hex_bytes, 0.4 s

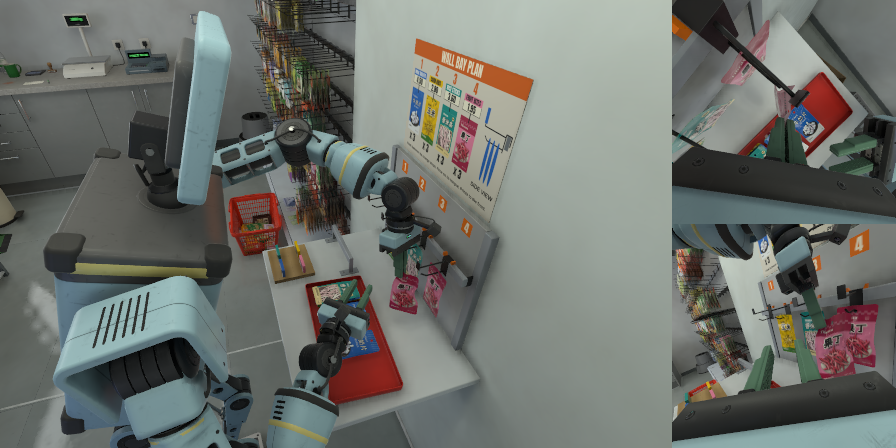R 60 653 618, 46 -11 88, 89 -1 -46, 30. L 163 642 664, 6 97 -24, -69 -13 -71, 2. Base. Camera 1674, 0 59 80, 100 0 0

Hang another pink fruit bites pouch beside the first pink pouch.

93A7DA7368326508159A07798857EA7DE7ACAA2FFF800800800
